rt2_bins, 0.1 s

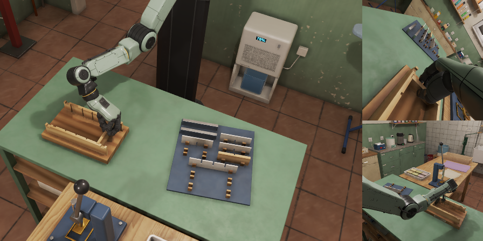R 637 -294 75, 22 -9 -97, 31 95 -2, 8, tips 19 43 149, 30 70 150, 8 69 150, -13 51 67. Base. Camera 1602 -65 1333, -64 4 -77, -2 100 7

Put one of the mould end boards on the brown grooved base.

0 128 128 128 128 128 128 233 128 126 128 128 129 128 128 129 128 128 128 128 128 128 128
